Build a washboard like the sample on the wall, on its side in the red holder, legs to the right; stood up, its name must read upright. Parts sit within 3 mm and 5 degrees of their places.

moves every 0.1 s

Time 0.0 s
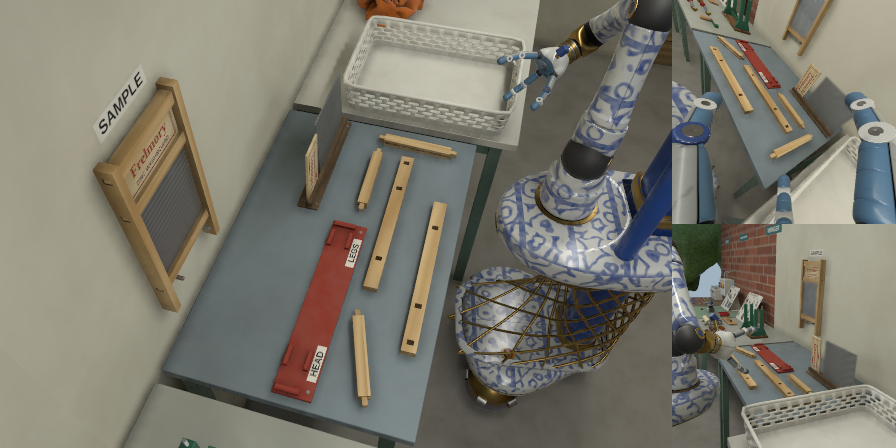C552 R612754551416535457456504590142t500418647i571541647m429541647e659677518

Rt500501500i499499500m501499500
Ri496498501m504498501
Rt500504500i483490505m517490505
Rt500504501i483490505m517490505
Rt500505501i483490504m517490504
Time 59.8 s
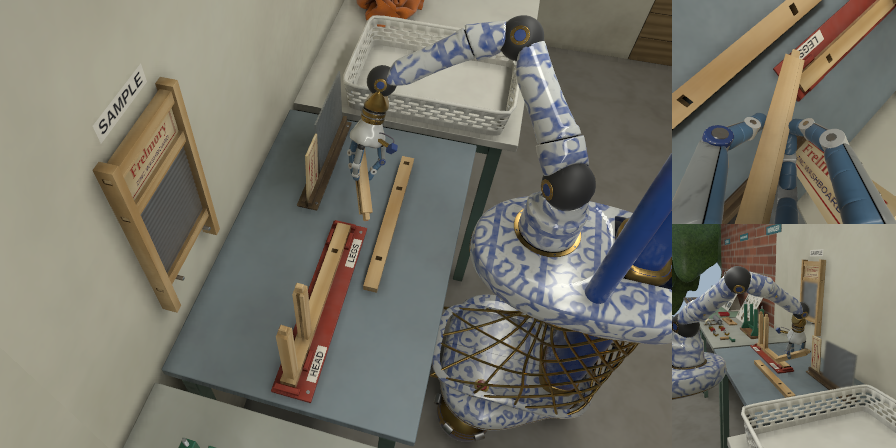C552 R510789511478592468404475493020t500469651i513506648m499508646e598698527

R491484471515491507500
R491486472515491507500
R491487472515491507500
R491489473515491506500
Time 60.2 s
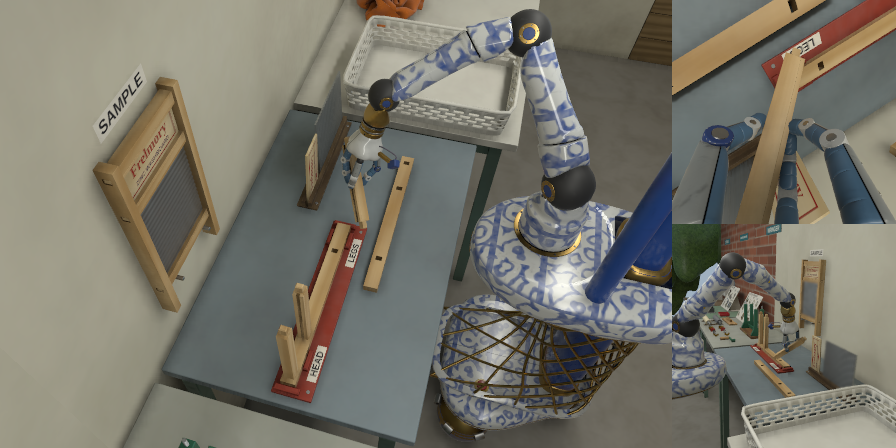C552 R507783501473595484408470476020t500469651i513506648m499508646e596686514

R491491473515490506500
R491492474515490506500
R491493475516490506500
R491495475515490506500
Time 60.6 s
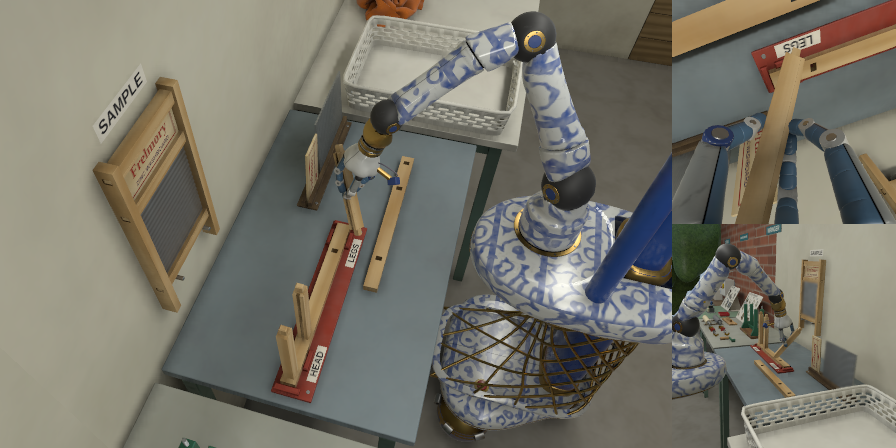C552 R502780490465594503417470454020t500469651i513506648m499508646e592678499

R492496476515489506500e494491470
R493497477515489506500
R494498478514489506500
R494500478514488506500
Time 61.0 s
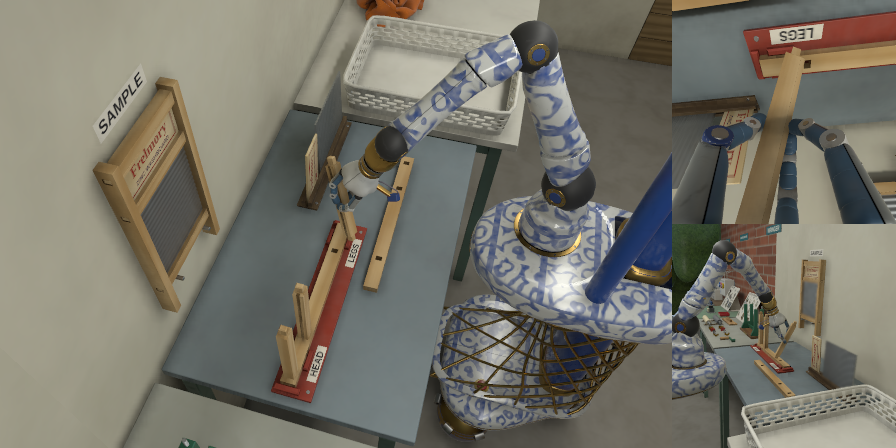C552 R498778480456588516428475435020t500469651i513506648m499508646e589675487

R495501480514487505500
R496502481513487505500
R498502482513487505500
R498502483512487505500
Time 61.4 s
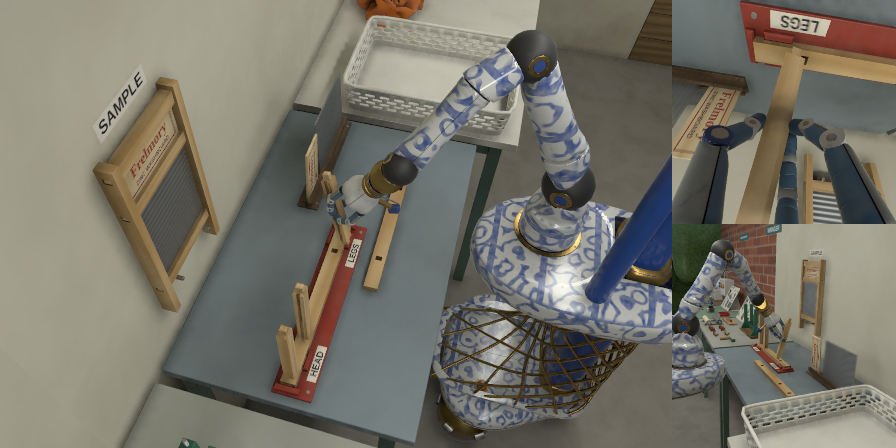C552 R495779472446581523444485419020t500469651i513506648m499508646e587674479

R499503485512486505500
R500504486511486505500e495502497
R501504488509487505500
R501503491507489504500
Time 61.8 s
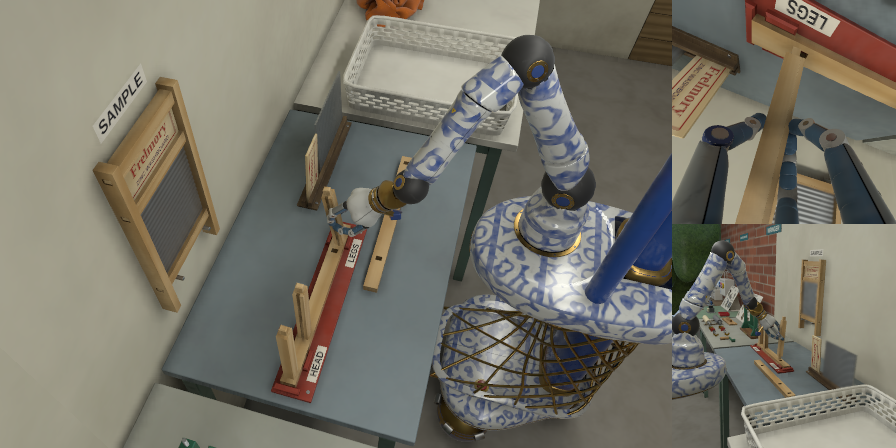C552 R495780466436573523462495408020t500469651i513506648m499508645e585675477

R502502494505492503500
R501501496504494502500
R501500498
hold
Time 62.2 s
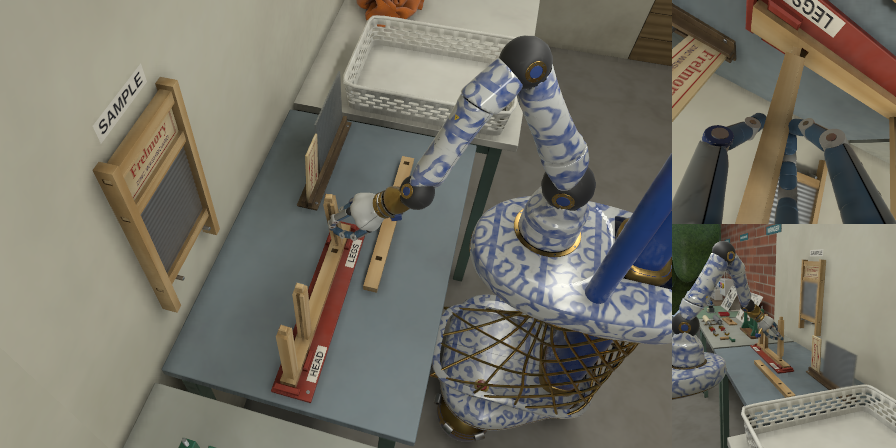C552 R495781464432570521470500404020t500469651i513506648m499508645e584675477

hold
hold
hold
R500500501499501500500
R500501501498502502500
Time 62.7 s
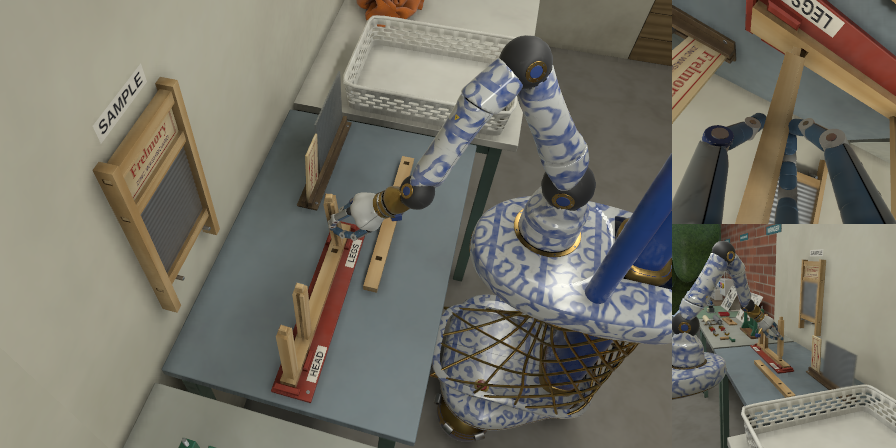C552 R495781464432570521469499405020t500469651i513506648m499508645e584675477

R500502502497503503500
R500502502497504503500
R500501501497504503500
R500501501496504503500
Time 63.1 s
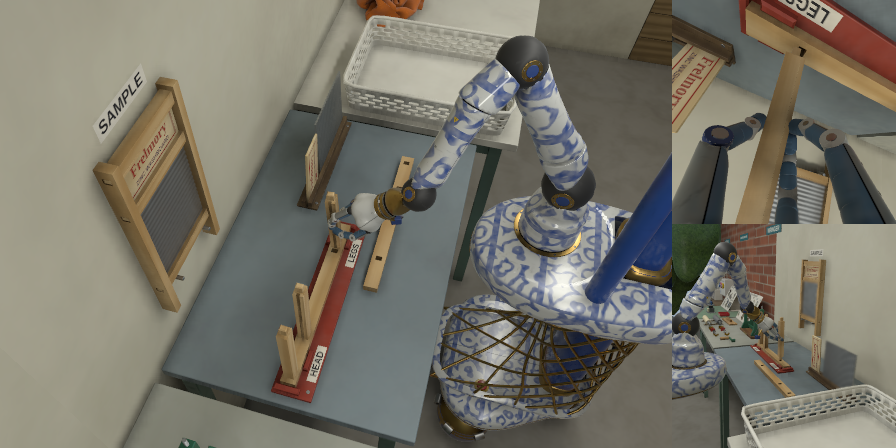C552 R495782465430568522465493407020t500469651i513506648m499508645e583676478

R500501502496504503500
R500501502497504502500
R500501502497504502500
R500502502497504503500
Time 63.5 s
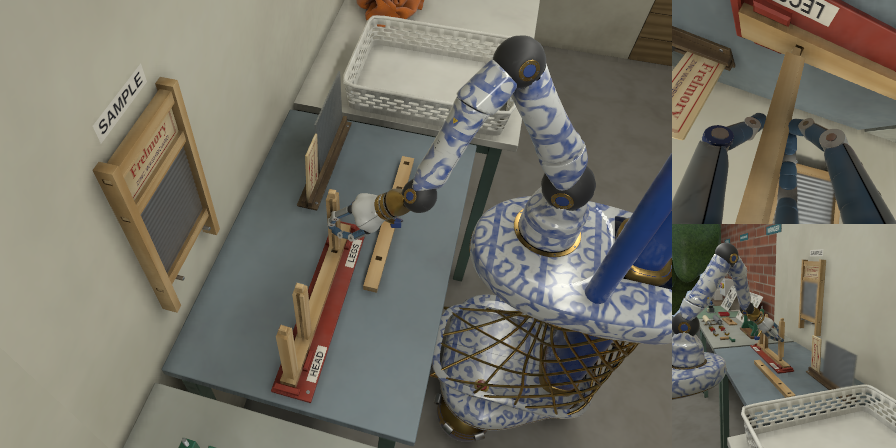C552 R495782466429567522460488409020t500469651i513506648m499508645e582677479

R500503502497503503500
R500503500
R500504499
R500505499
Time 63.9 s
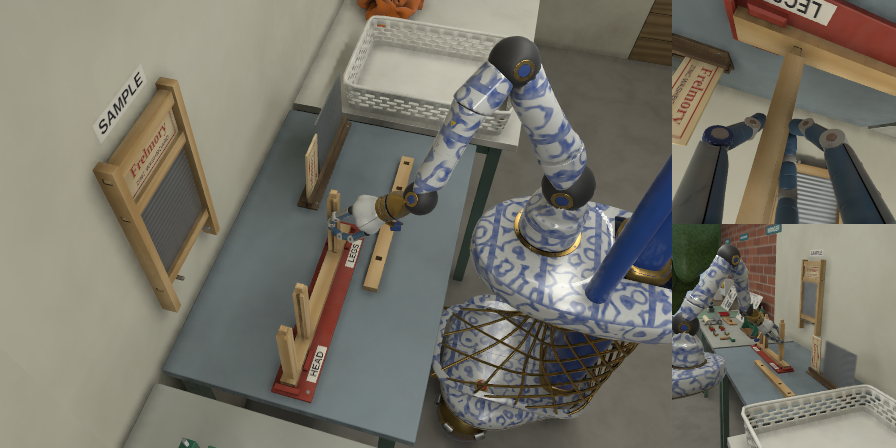C552 R495784466428565523458484411020t500469651i513506648m499508645e580678481

R500505500
R500504501
R500504500
R500505500
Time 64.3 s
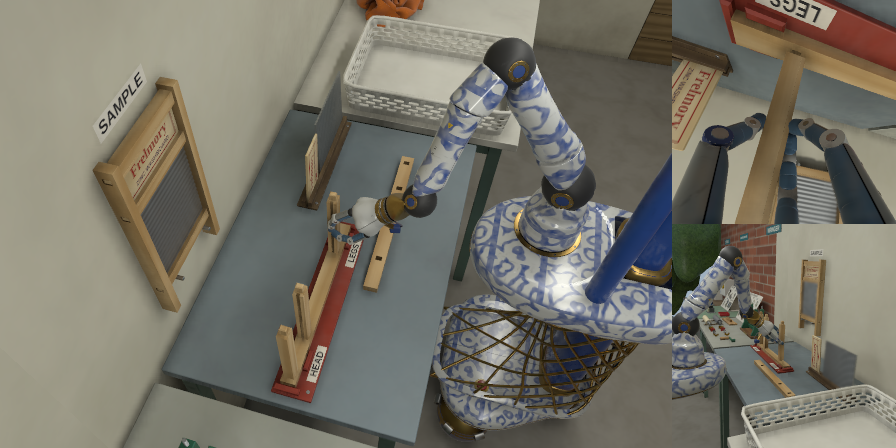C552 R494786466428565522458485410020t500469651i513506648m499508645e578679481

R501505500
R501505500
R500505500
R500505501
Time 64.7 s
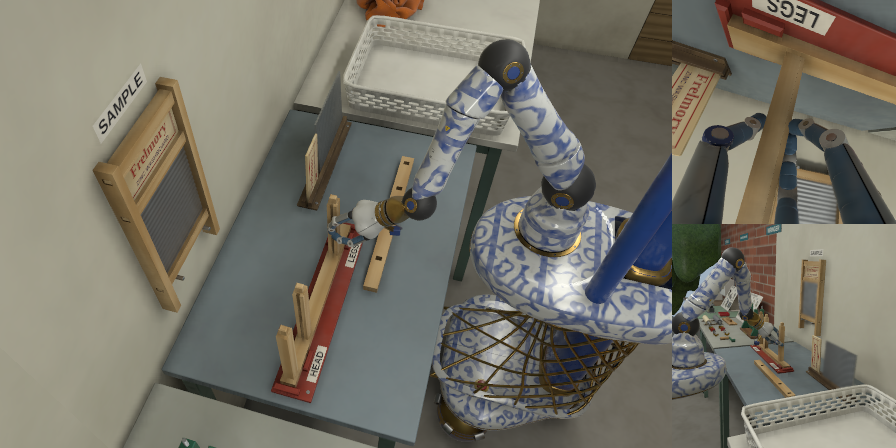C552 R494788466427565522458484410019t500469651i513506648m499508645e576681482

R500504501
R500499500
hold
hold
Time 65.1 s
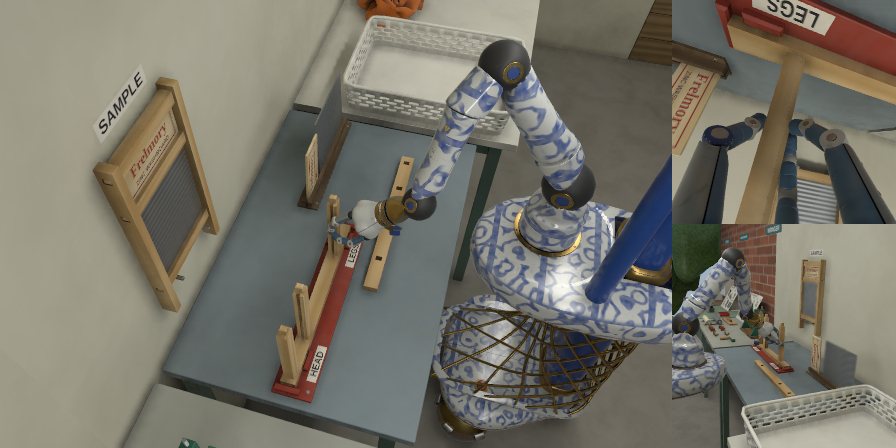C552 R495788466428565522458485410019t500469650i513506648m499508645e576681482

hold
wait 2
Rt500485499i507504499m493504500
Rt500488498
Rt500489497m493504500
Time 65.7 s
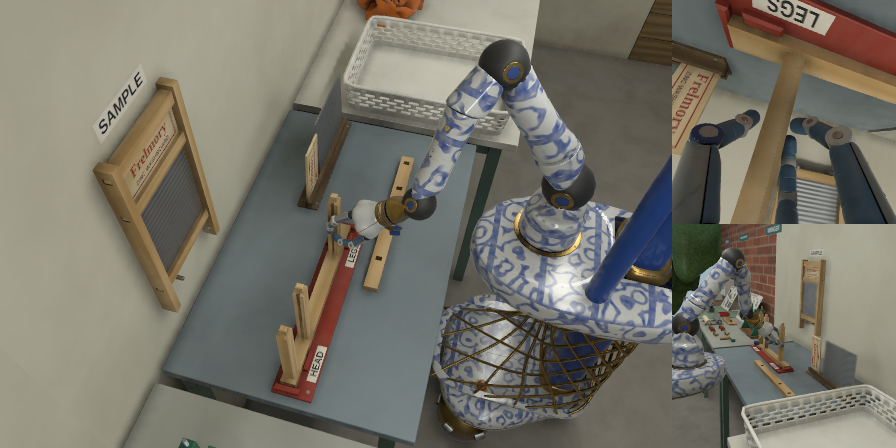C552 R494788466428565522458484410033t500459649i518508647m494511645e576681482

R500500501t500490497i507506500m492503499
Rt500496499i504503500m490504501
Rt500499501i502501501m489504502
Rt500503501i500500501
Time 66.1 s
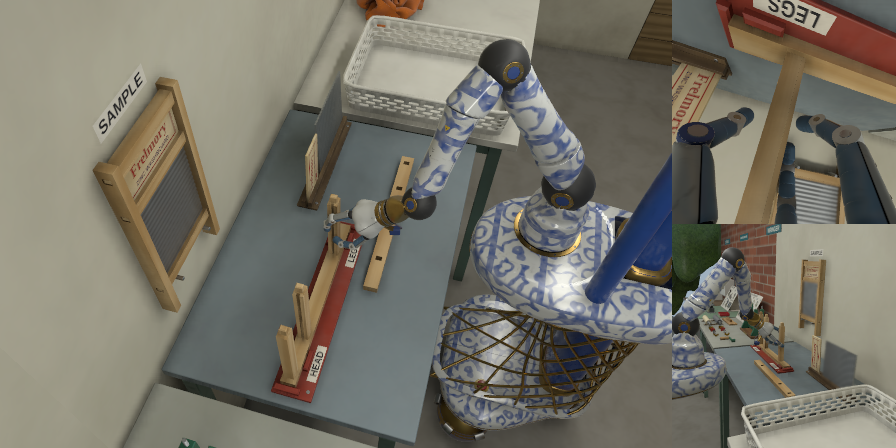C552 R494788466428565522458485410046t500453648i522512647m485514645e576681482

hold
Ri499500500m499500501
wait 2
R502499499
R504498497
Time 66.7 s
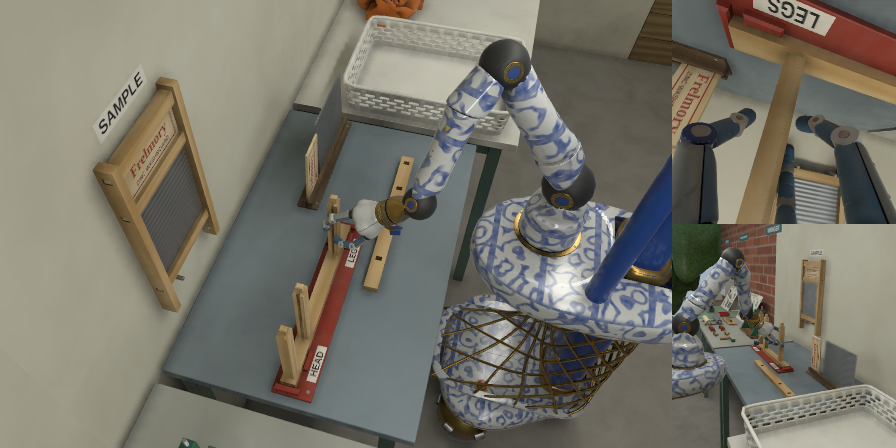C552 R495788466428565523458484410046t500455648i522512648m482515647e577681482

R510496495
R516495493501500499500
R521494492502501499500t500502500m499499500
R524494492504502498500t500504499i500500499m498498500
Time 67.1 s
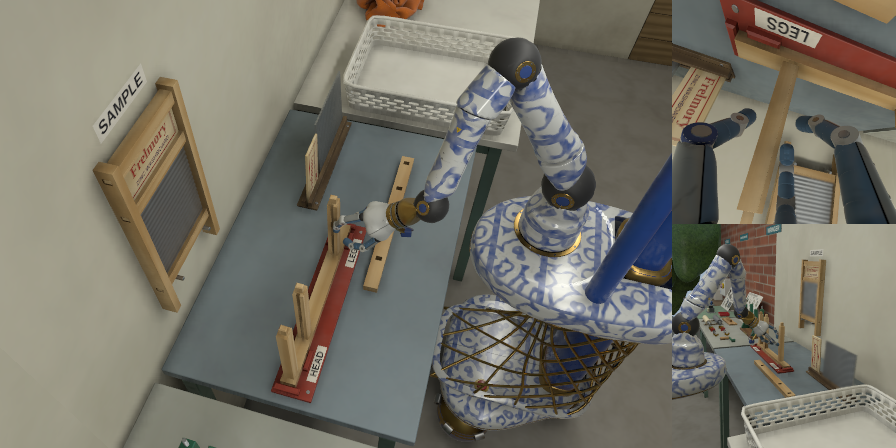C552 R502786463428565524457487411045t500456648i521512648m481515647e580678479

R521493494507502496500i500501499
R517493495509503494500t500503499m498498500
R512493498512503491500
R509493500514503490500
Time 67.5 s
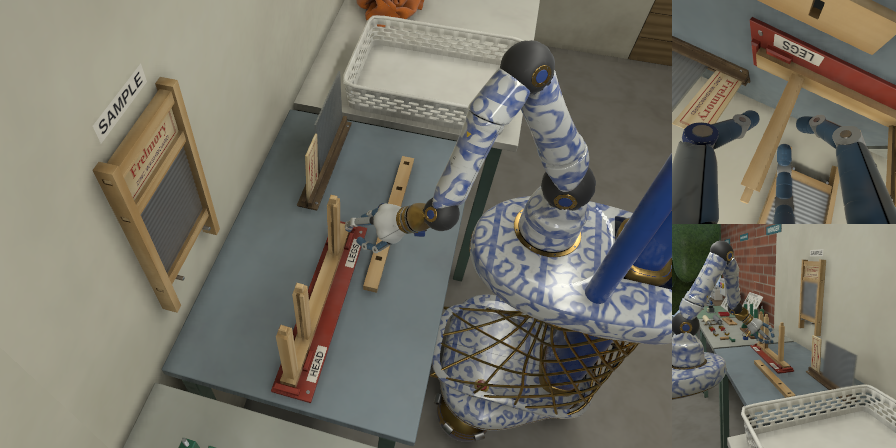C552 R509783462436568536454504411044t500460647i521512647m479512647e584675473

R508492502514503488500
R508492504514503487500
R508491507514502486500
R507490510513501485500
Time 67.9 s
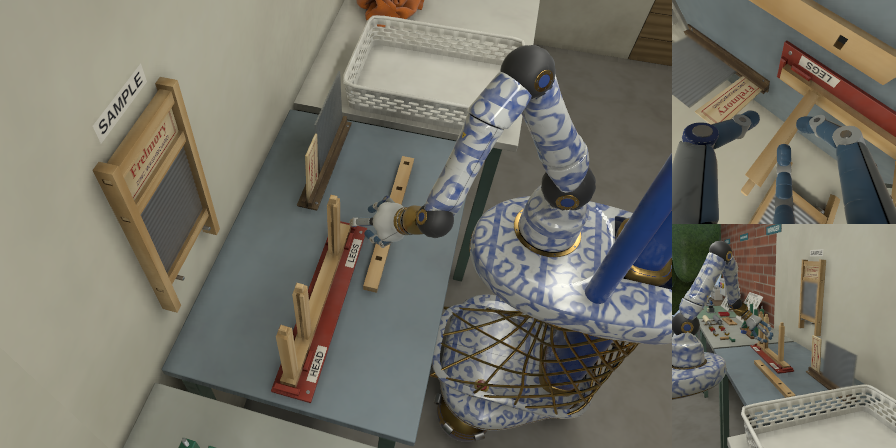C552 R513779464450570552454530416044t500460647i521512647m479512647e583675469

R506489512512500484500
R505489514511499483500
R505489516510498483500
R504488518509497483500
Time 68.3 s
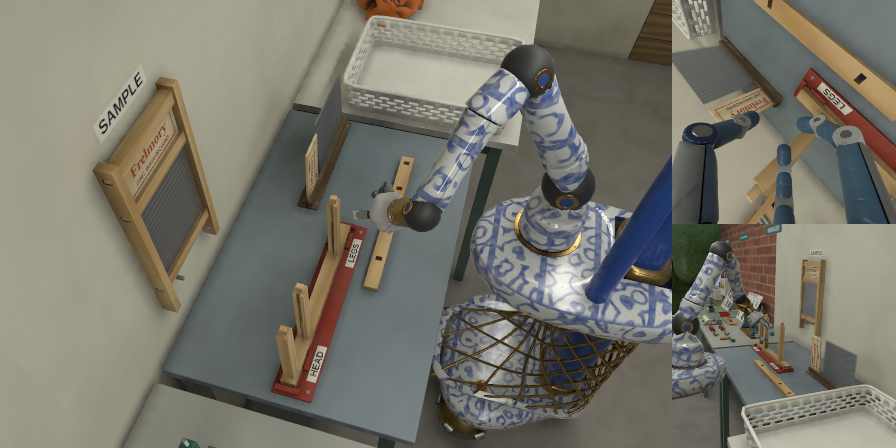C552 R516775471467572561467552421044t500460647i521513647m479512647e583675470

R502488520508496482500
R501489522508495482500
R500489523507494482500
R499488524506494482500
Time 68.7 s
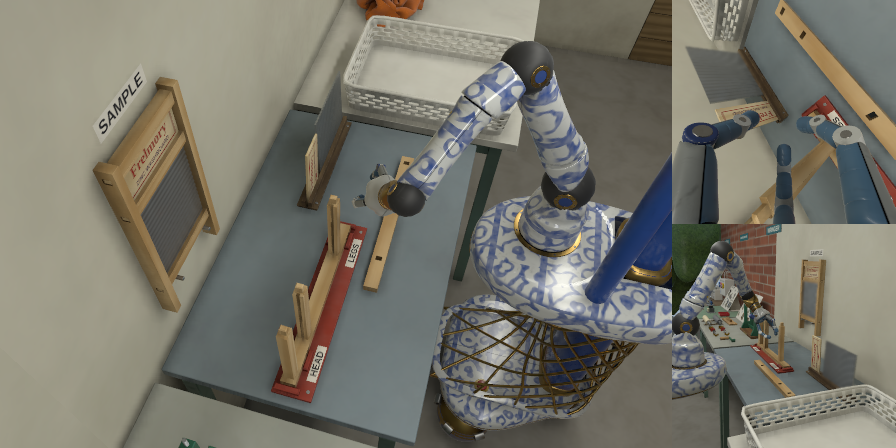C552 R517770480481572566488565425044t500460647i521513647m479512647e583675472

R498488525504494483500
R496489526504493483500
R495490527504492482500
R493490527503492482500e493506514
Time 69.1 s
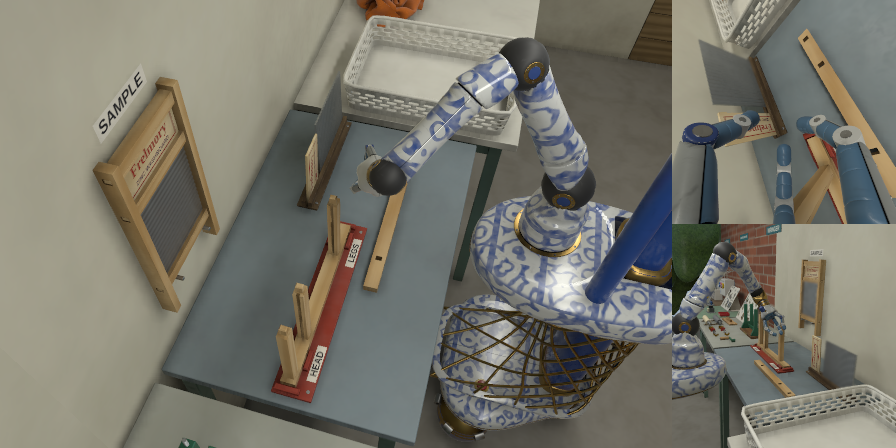C552 R516765491493573568514568428044t500460647i521513647m479512647e583676476

R492490527502491483500
R491490528501491483500
R490490527501490483500
R488491527501490483500
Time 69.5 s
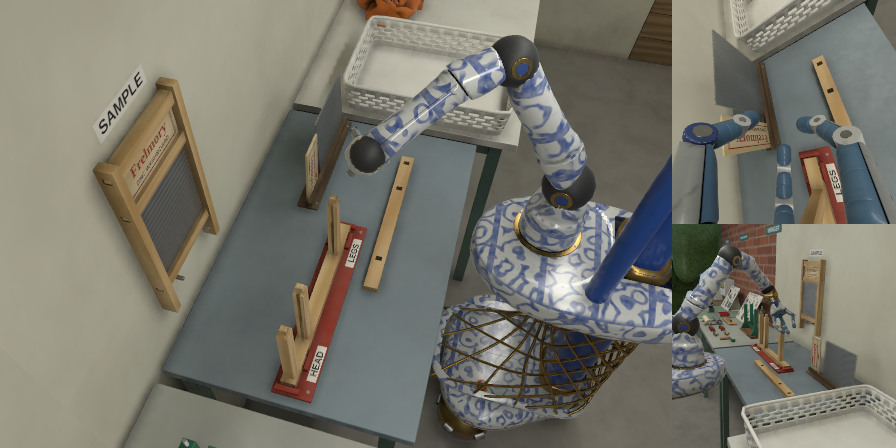C552 R512761503503573568540562432044t500460647i521512647m479512647e580679482

R486492528501489484500
R485493528500489484500
R484492528500489484500
R483493527499489484500
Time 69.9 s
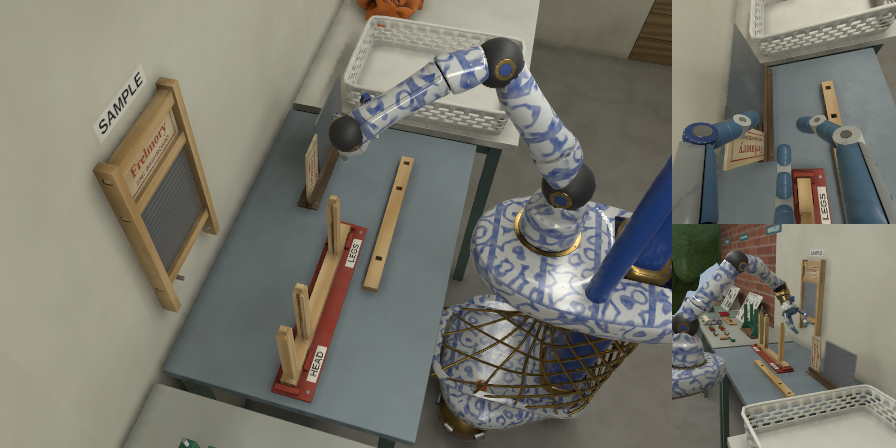C552 R506758514510572568563548440044t500460647i521512647m479512647e575683487

R482493527499488485500
R481494526499488485500
R480494525498488486500
R479495524498488487500
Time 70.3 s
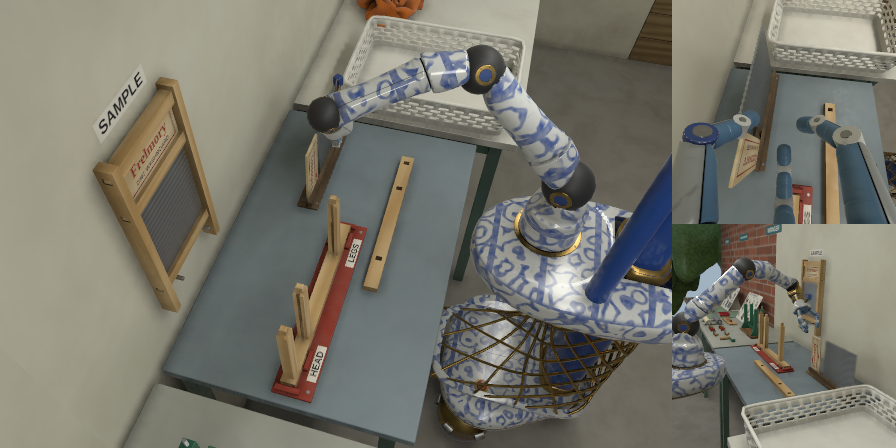C552 R498755525515572567581530450044t500460647i521512647m479512647e568691491

R479495524498489487500
R478496522498489488500
R478497521497489489500
R479497519497489489500
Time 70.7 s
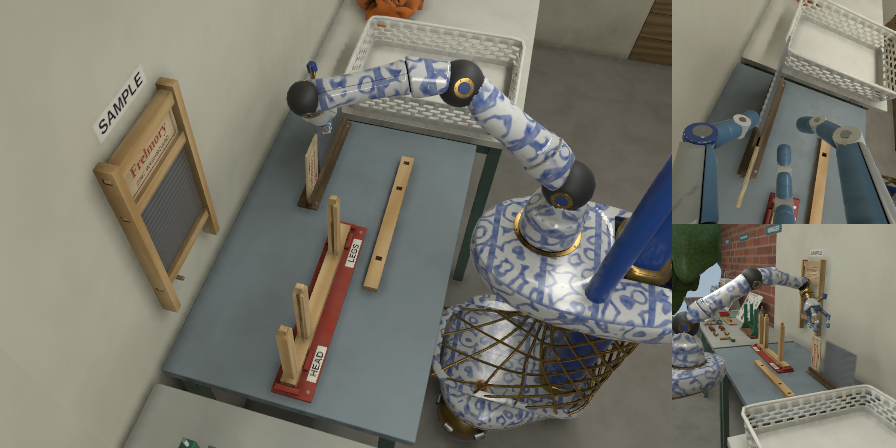C552 R490754535518573566592512462044t500460647i521512647m479512647e560700493

R481497517498491491500
R484498514498492493500
R489499510499494495500
R493499506500496497500
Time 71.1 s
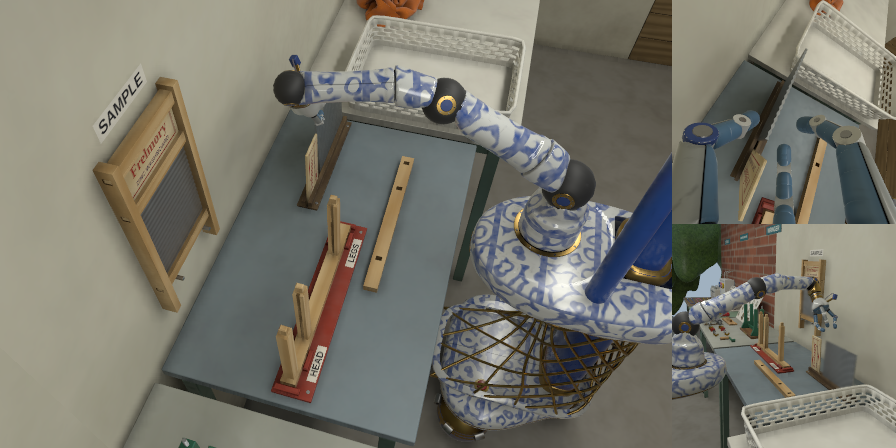C552 R484753540520573565596501470044t500460647i521512647m479512647e553711491

hold
hold
R500499500
hold
B500499500
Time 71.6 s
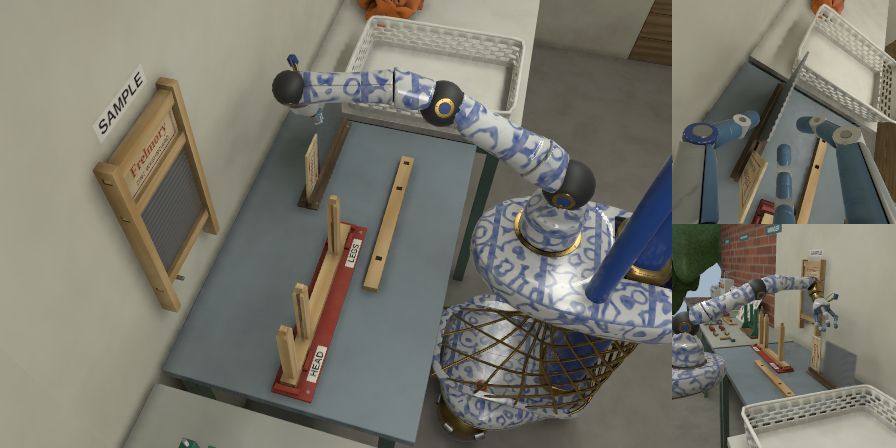C552 R483753540519573566596501471044t500460647i521512647m479512647e552712491

R500500500 B500492500
B500479500
B500466499
B500458499
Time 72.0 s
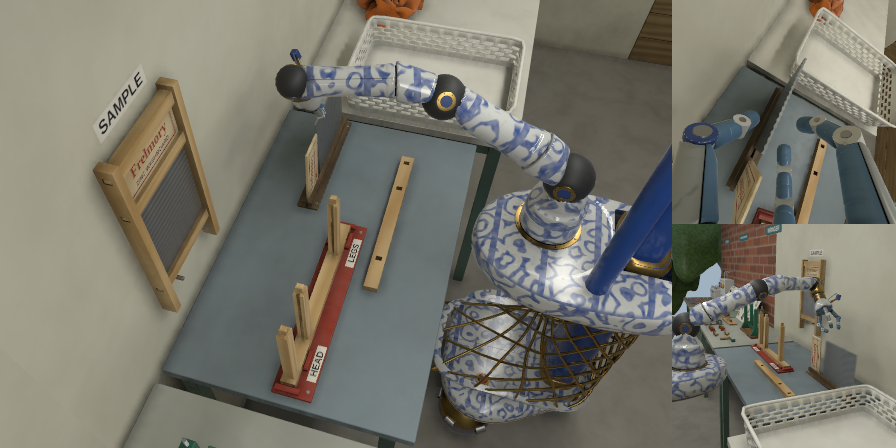C552 R486753548519573566596501471044t500460647i521512647m479512647e554712498

B500456499
B500460500
B500469500
B500483500
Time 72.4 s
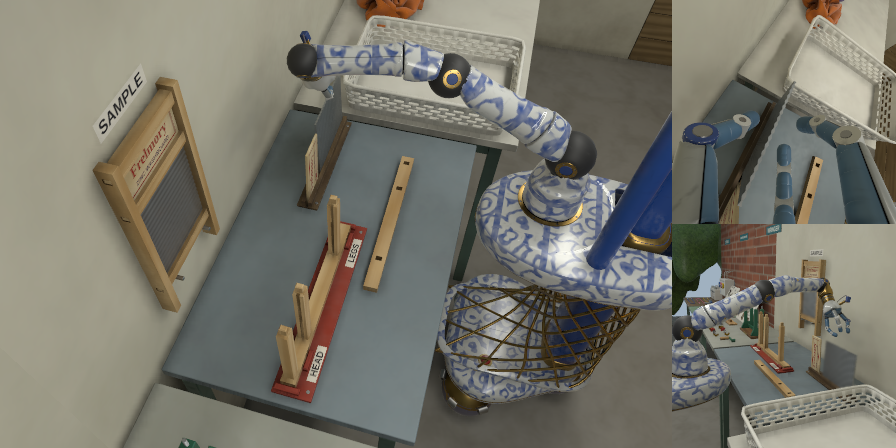C552 R491753564519573566596501471044t500460647i521512647m479512647e559712514

hold
hold
hold
hold
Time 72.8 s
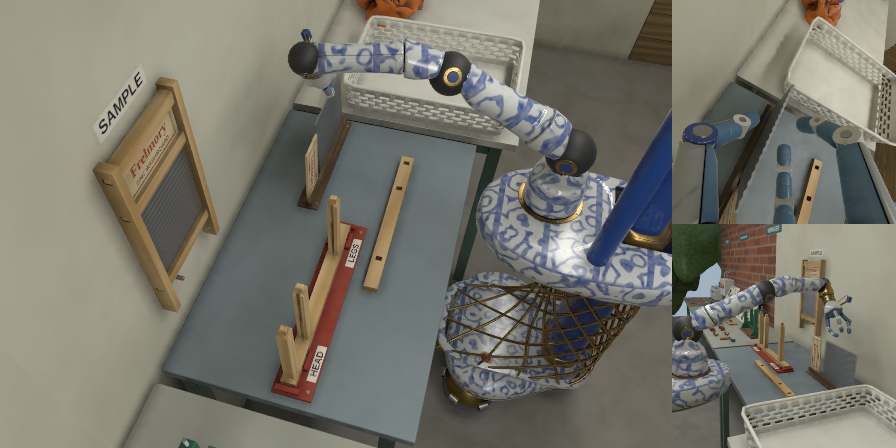C552 R491753565519573566596501471044t500460647i521512647m479512647e559712515

hold
hold
hold
hold
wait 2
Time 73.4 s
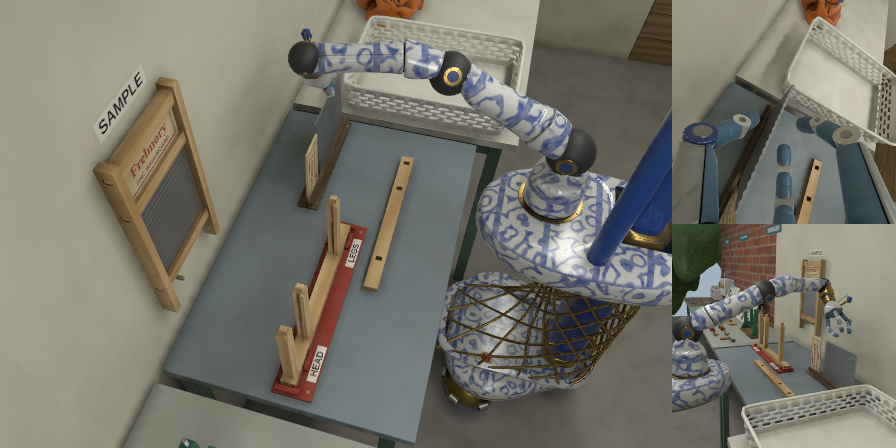C552 R491753565519573566596501471044t500460647i521512647m479512647e559712515

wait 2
R501504500
R501509500
R501516499
R502522499500501499500
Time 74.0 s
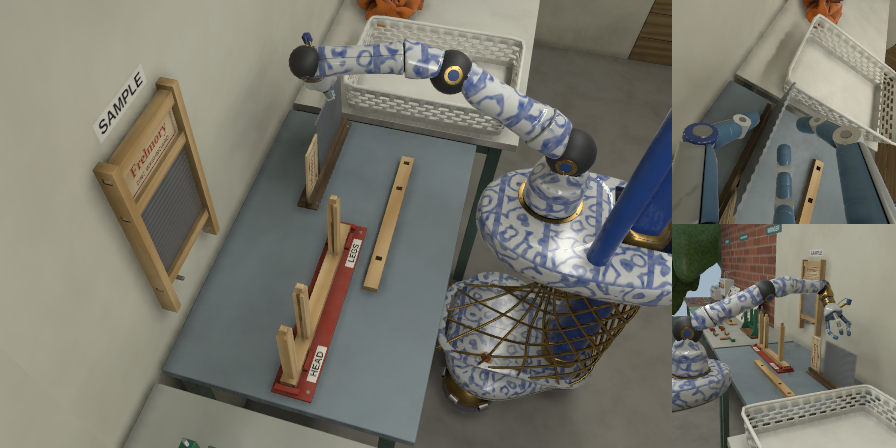C552 R491757565519573566596501471044t500460647i521512647m479512647e560712516

R502525500
R501526500
R501525500
R500525500
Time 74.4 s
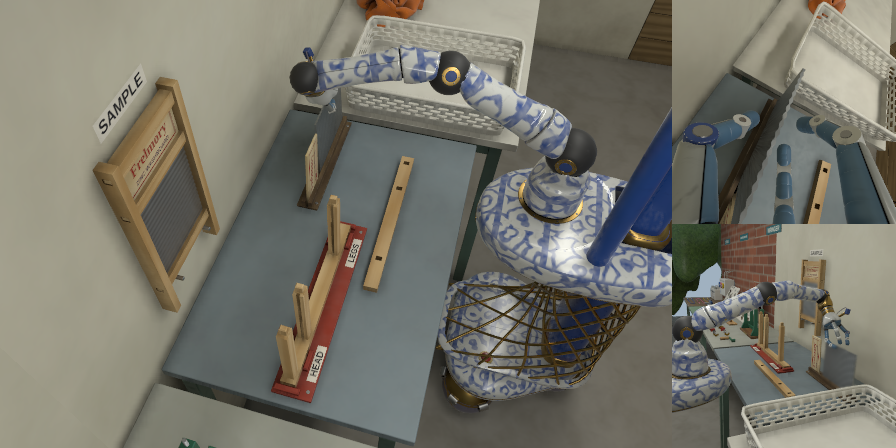C552 R492767565520572566596500470044t500460647i521512647m479512647e560714518

R499522500
R498519500
R498512500
R499507500
